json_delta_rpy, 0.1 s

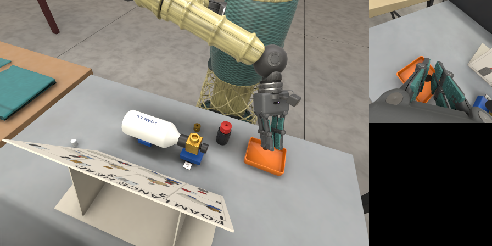R 706 164 96, 57 33 -75, 51 -86 1, 14. Camera 1109 20 563, -62 -20 -76, -34 94 4

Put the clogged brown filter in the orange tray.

{"arm": {"position": {"x": -1.3, "y": 3.7, "z": -4.1}, "rotation": {"roll": 0.2, "pitch": -0.1, "yaw": 0.5}, "grip": 0.00}}
